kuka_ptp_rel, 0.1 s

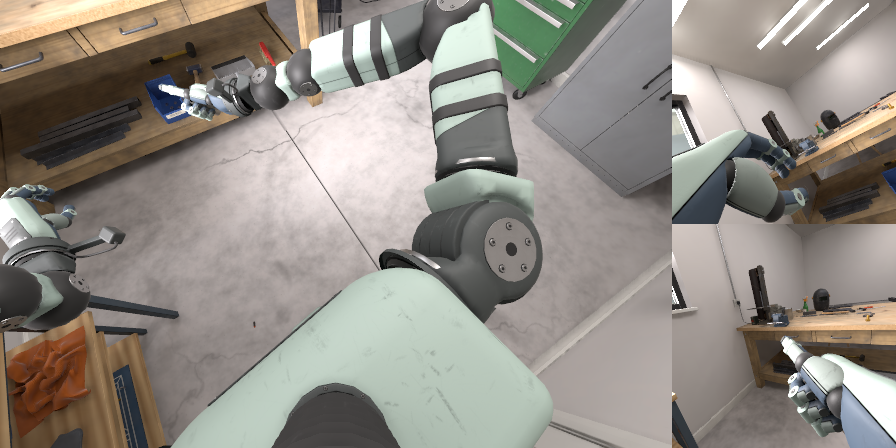R joints 112 45 52 103 -2 7 -9, 597 -64 1046, 9 86 -51, 100 -6 7, 0, tips 55 80 67, 19 34 50, 5 31 48, -10 29 45. L joints 143 6 9 131 14 71 22, 560 180 1059, 73 -19 -66, -68 -25 -69, 21, tips 13 -22 104, 20 -57 105, 6 -56 105, -8 -34 55. Torso joints 734. Base. Head -40 66. Camera 100 -39 1443, 31 -26 -91, -64 -76 0

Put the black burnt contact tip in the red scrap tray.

R: PTP_REL {A1 -0.06, A2 -0.04, A3 -0.32, A4 -0.04, A5 -0.36, A6 0.01, A7 -0.09}
L: PTP_REL {A1 -0.29, A2 -0.10, A3 -0.08, A4 -0.09, A5 -0.05, A6 0.21, A7 0.07}
L: GRIP(21.9)
SET_torso({t1 -9.0})
